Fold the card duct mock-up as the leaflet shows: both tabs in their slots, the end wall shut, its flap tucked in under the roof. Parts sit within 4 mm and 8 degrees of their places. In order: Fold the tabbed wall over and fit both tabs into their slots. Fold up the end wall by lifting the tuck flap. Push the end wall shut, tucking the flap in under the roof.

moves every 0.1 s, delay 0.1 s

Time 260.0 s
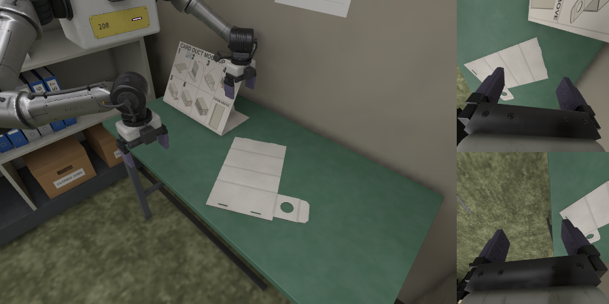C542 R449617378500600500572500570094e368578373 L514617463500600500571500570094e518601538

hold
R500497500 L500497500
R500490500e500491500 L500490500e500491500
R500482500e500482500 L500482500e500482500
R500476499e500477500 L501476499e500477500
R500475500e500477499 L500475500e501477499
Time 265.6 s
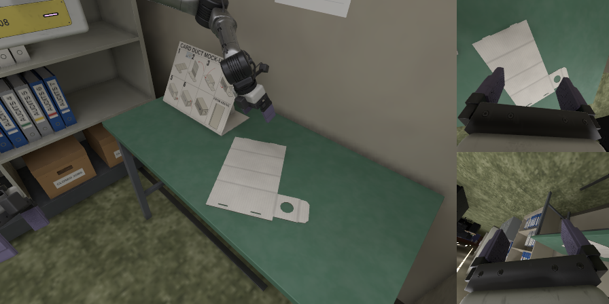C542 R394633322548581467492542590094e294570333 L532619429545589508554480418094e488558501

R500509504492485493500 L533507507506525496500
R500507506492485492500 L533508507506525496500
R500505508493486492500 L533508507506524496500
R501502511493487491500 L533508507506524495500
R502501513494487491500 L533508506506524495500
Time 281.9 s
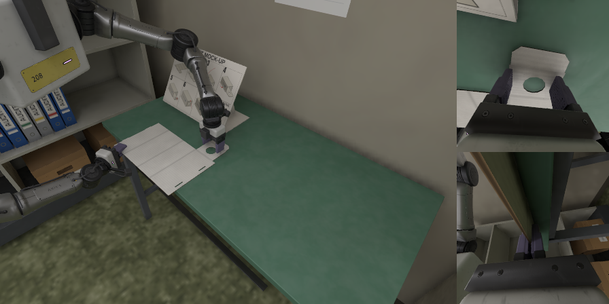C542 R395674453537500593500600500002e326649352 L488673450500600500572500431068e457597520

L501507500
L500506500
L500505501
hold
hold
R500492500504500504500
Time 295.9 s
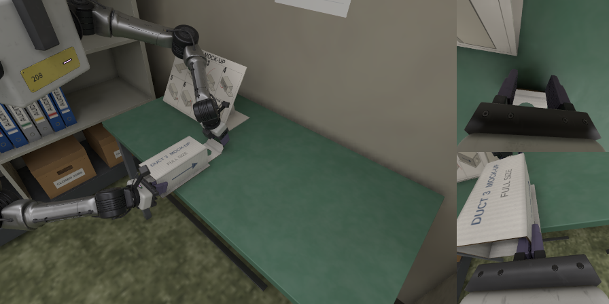C542 R451666393564538567572500431002e340651356 L495667457523594524573500431052e459591517

L488500488487501513500
L487504487488500512500e498504507
L489506490489500511500
L497508498491500508500
L505510505494500506500
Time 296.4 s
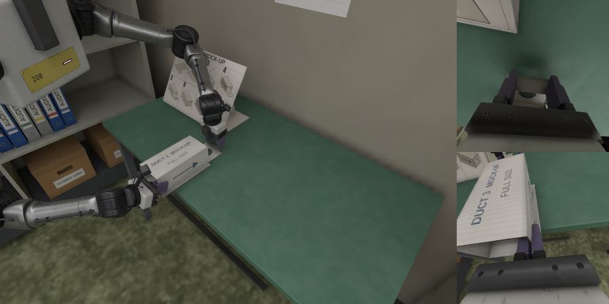C542 R451666393564538567572500431002e340652356 L491669453505600504572500431052e458594521

L506514506496500504500
L503515503497500503500
L498512499
L495505496
hold
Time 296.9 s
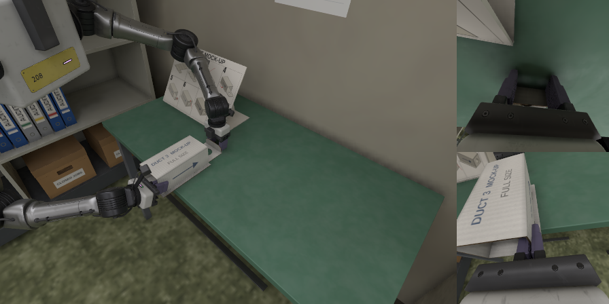C542 R451666393564538567572500431002e340651356 L492674454500600500573500431052e457597521

L496500496500501500500
L496498496
L496495496
L496490495
L496486495
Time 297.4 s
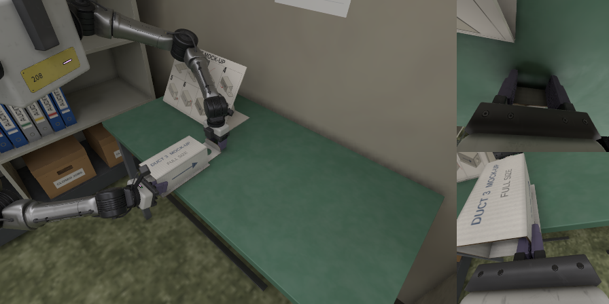C542 R451666393564538567573500431002e340651356 L492672454501600501573500431052e457596522

L495483494
L493480492
L491480490
L490481489
L489483488e503490497
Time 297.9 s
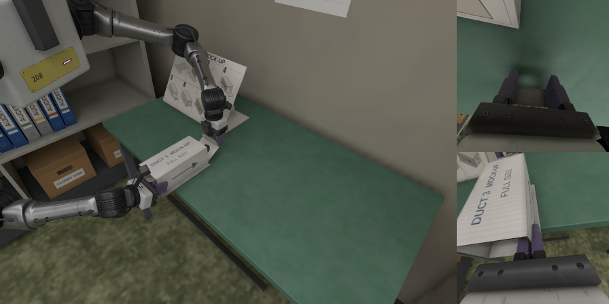C542 R451666393564538567572500431002e340651356 L489662451501600500572500431052e459592523

L489486489
L492491493
hold
hold
hold
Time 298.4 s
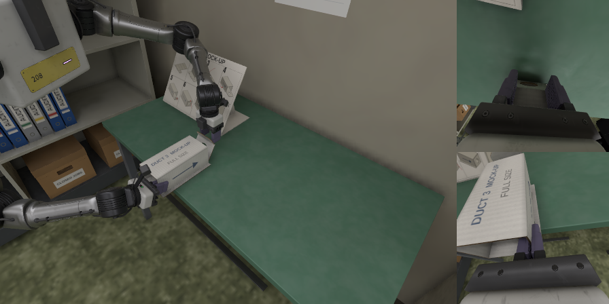C542 R451666394564538567572500431002e340651356 L486658448501600500572500431052e459589522

L499500500497500497518
L498499501494499494500
L498497502491499491500
L498496502489499488500
L498495502487499486500
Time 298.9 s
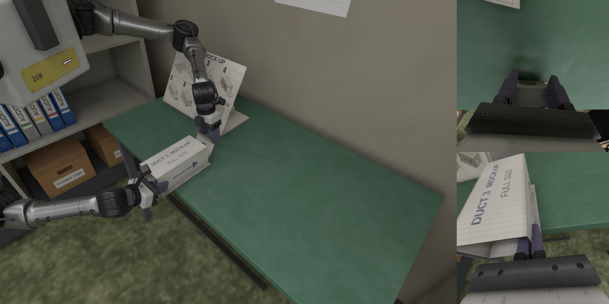C542 R452666394563538568573500431002e341651356 L486657449514598488572482433052e458590530

L497495502486499486500
L498495501486500486500
L499494499487503487500
L499496497491508491500
L498498495494513495500
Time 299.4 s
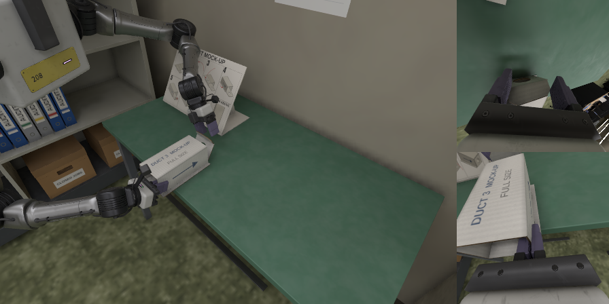C542 R451666394563538568573500431002e341651356 L485654449534588466561452437070e453592542

L498499494497516498500
L498501494501518500500e504489498
L498503494506516504500
L498505495511512507500
L499507496514507508500
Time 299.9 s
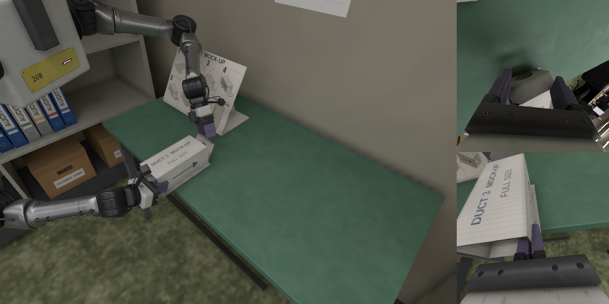C542 R452666394564538567572501431002e341651356 L484655446521590462542457420071e456588538

L498509497516503509500
L498509498515499508500
L498506498512498506500
L497503497508497504500
L495500496
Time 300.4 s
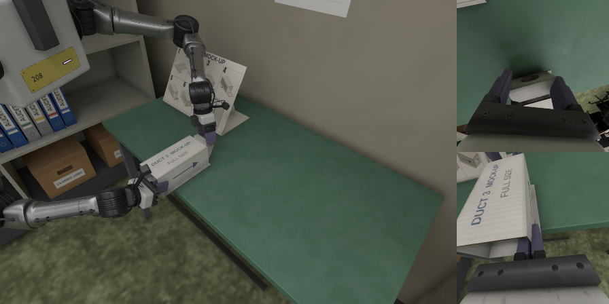C542 R452666394564538567572500431002e341651356 L483658444509598483545481413070e459585527

L495499496500496500500
L495499496497494498500
L495498497495489497500
L495498498494485496500
L495498497495483496500
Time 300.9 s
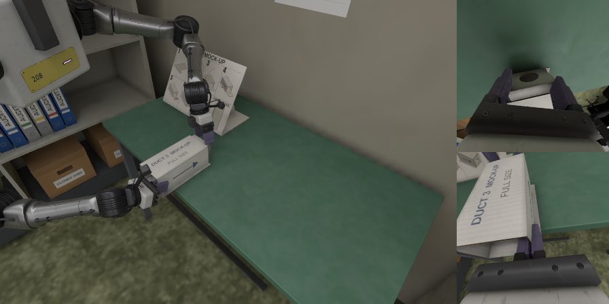C542 R452666394564538567573500431002e341651356 L481657443515597480556475421070e459586528

L495498496496483497500
L495499496498486498500
L497499498499490499500
L502497503500494500500
L508492509e500492508
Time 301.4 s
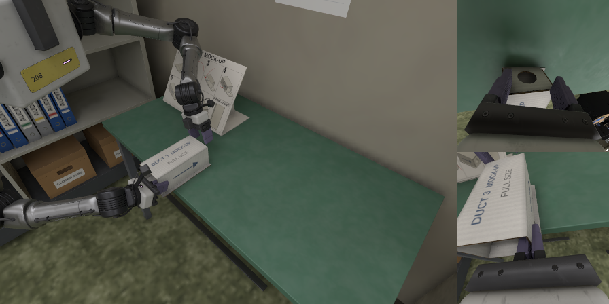C542 R452666394564538567572501431002e341652356 L479656442523595480571470436070e458588529

R500499501 L512478513e501483512
R502498502 L515465515e500478517
R508498507 L522466521e498478521
R515498515 L527474527
R522499523 L525483526
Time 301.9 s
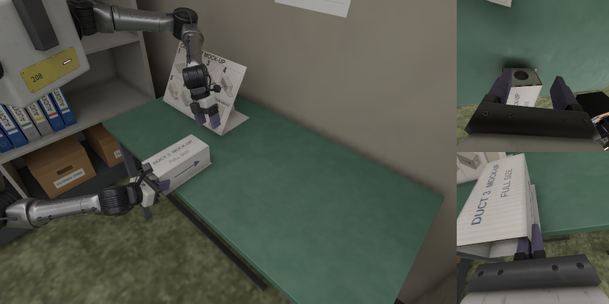C542 R455666397564538567572501431002e344652358 L489642452523595480571470437070e458578538

R525500527 L518488520
R521501521 L510494510
R513502513
hold
R500501501
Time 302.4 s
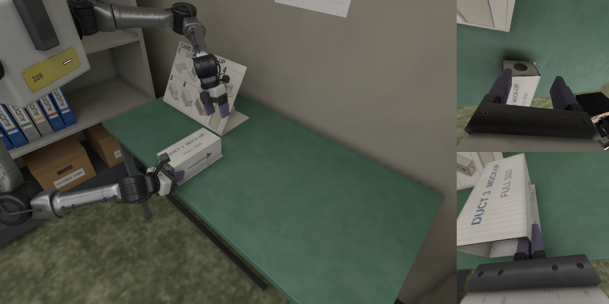C542 R463666406564538567572500431002e353653364 L494638457523595481571470437070e457577541

hold
L500500501
R501500500500500500528
hold
R500500500
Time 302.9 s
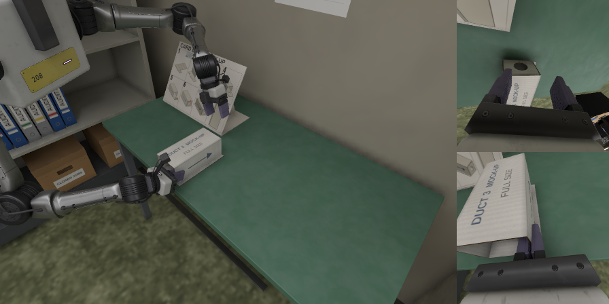C542 R463666406564538567572500431002e353653364 L494638457523595481571470437070e457577541

hold
hold
hold
hold
hold
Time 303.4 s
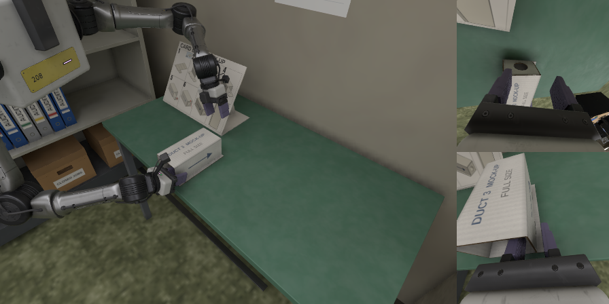C542 R463666406564538567572500431030e353653364 L494638457523595481571470437070e457577541

R499500499
R495499494 L500497500
R489498488 L500493500
R481496481 L500489499
R476492476 L499486499
R475485474 L499484499
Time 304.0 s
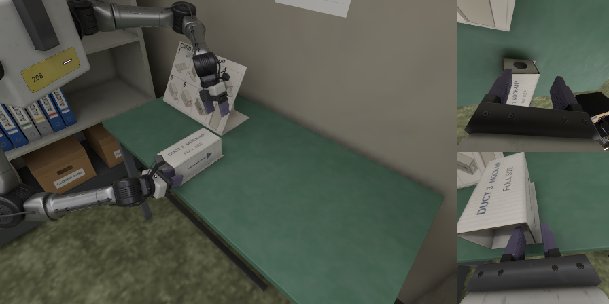C542 R458665400564538567572500431030e345652359 L494635457523595481571470437070e457575542

R477480476 L500485500
R483481481e483491480 L501488500
R488486488 L500491500
R494493494 L500495500
hold
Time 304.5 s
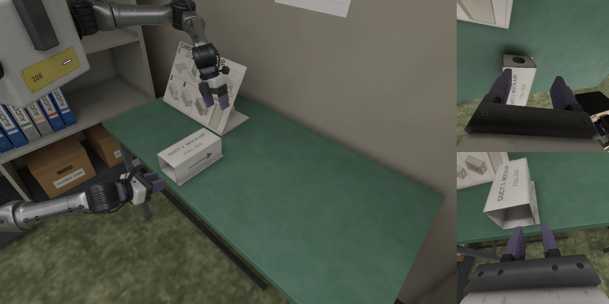C542 R448656390564538567572500431030e337649350 L493628457523595481571470437070e456572542

hold
hold
hold
hold
hold
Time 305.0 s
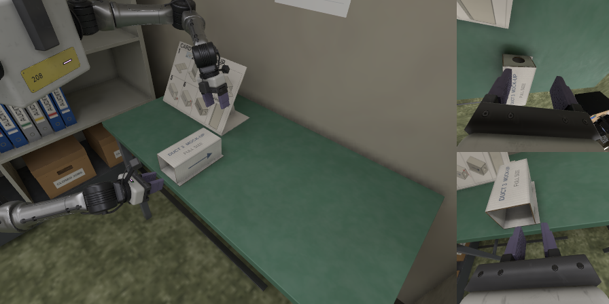C542 R448656390564538567572500431030e337649350 L493628457523595481571470437070e456572542

hold
hold
hold
hold
hold
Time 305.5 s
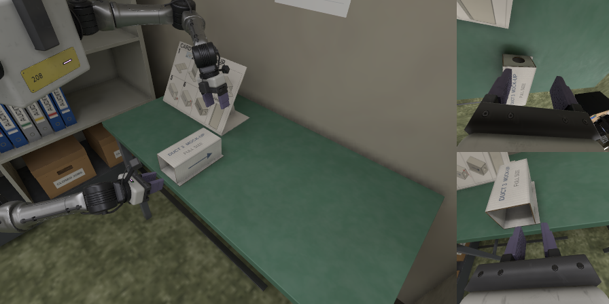C542 R448656390564538567572500431030e337649350 L493628457523595481571470437070e457572542

done
